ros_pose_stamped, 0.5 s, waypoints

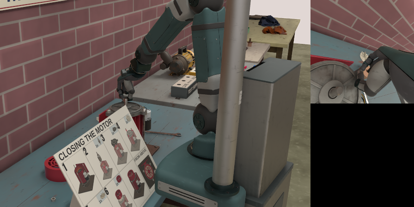R 497 -145 188, 1 3 -100, 92 -39 0, 2, tips 17 34 106, 19 58 109, 6 44 69. Base. Camera -417 1032 720, 52 -79 -34, -83 -56 2
pose: {position: {x: 0.4969, y: -0.1451, z: 0.1879}, orientation: {x: -0.834, y: -0.552, z: -0.014, w: 0.009}}
gripper: {position: 0.0016}
thumb: {thumb_x: 0.0175, thumb_y: 0.0344, thumb_z: 0.1065}
index: {index_x: 0.0188, index_y: 0.0577, index_z: 0.1091}
middle: {middle_x: 0.0062, middle_y: 0.0443, middle_z: 0.0691}
base: {forward: 0.0000, left: 0.0000, turn_left: 0.000}

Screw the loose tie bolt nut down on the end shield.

pose: {position: {x: 0.4969, y: -0.1450, z: 0.1876}, orientation: {x: -0.834, y: -0.552, z: -0.014, w: 0.009}}
gripper: {position: 0.0058}
thumb: {thumb_x: 0.0120, thumb_y: 0.0326, thumb_z: 0.1057}
index: {index_x: 0.0250, index_y: 0.0611, index_z: 0.1081}
middle: {middle_x: 0.0062, middle_y: 0.0443, middle_z: 0.0683}
base: {forward: -0.0001, left: 0.0000, turn_left: 0.000}
